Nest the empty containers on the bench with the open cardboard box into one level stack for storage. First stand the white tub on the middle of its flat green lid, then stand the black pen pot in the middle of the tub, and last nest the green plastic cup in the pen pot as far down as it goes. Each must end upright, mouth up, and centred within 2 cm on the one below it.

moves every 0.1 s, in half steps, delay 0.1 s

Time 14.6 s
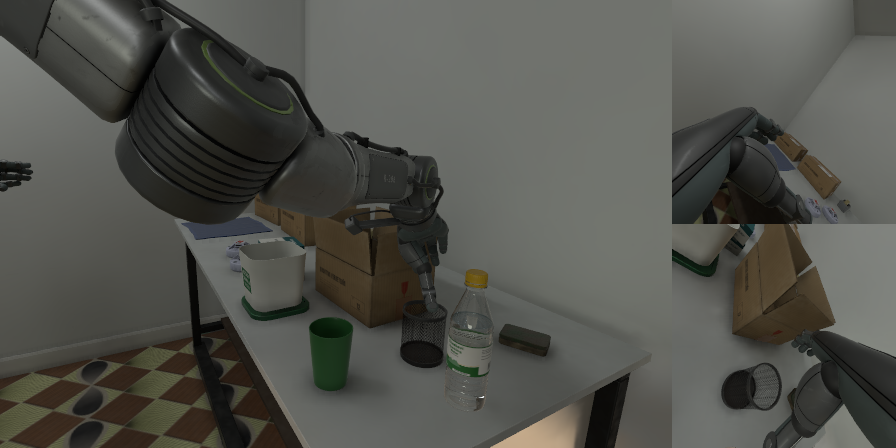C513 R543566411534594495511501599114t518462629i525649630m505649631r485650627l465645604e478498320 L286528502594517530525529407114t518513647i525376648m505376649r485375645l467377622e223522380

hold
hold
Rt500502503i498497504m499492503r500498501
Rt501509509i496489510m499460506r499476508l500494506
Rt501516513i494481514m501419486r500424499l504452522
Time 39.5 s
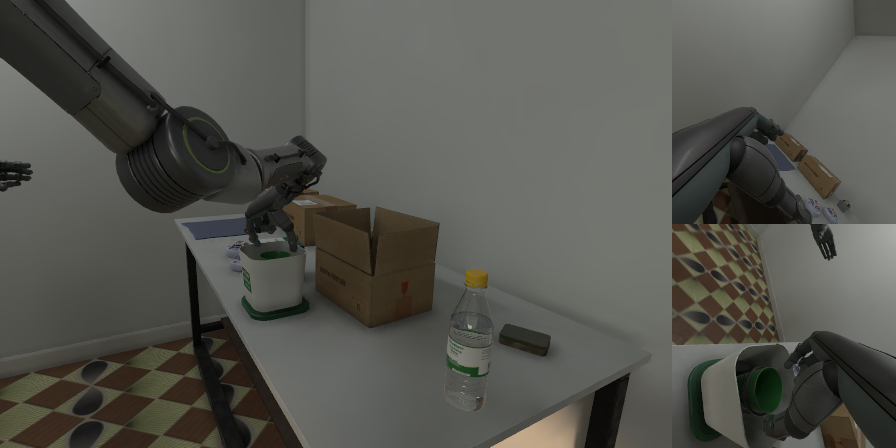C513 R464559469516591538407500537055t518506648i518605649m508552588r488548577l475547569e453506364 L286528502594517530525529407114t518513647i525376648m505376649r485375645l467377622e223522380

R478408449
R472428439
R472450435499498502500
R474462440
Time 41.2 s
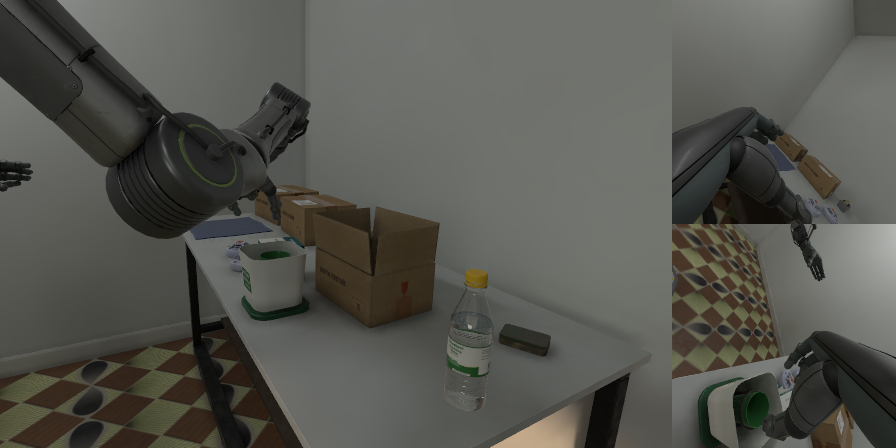C513 R457539452515591538407500536055t518506648i518605649m508552588r488548579l475547571e459509348 L286528502594517530525529407114t518513647i525376648m505376649r485375645l467377622e223522380

done
